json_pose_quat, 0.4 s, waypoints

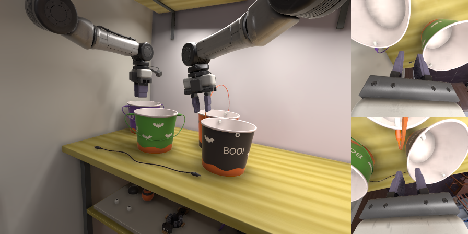R 174 -255 184, -11 -17 -98, -53 -82 20, 27. L 402 -45 200, 0 1 -100, -88 -47 0, 27. Base. Camera -407 -73 275, 97 -15 -21, -15 -99 6
{"right": {"position": [0.174, -0.255, 0.184], "rotation": [0.099, 0.955, -0.280, -0.026], "gripper": 0.027}, "left": {"position": [0.402, -0.045, 0.200], "rotation": [0.002, -0.857, 0.515, 0.001], "gripper": 0.027}, "base": [0.000, 0.000, 0.000]}

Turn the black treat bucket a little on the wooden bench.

{"right": {"position": [0.167, -0.262, 0.127], "rotation": [0.099, 0.955, -0.279, -0.027]}, "left": {"position": [0.402, -0.046, 0.200]}}
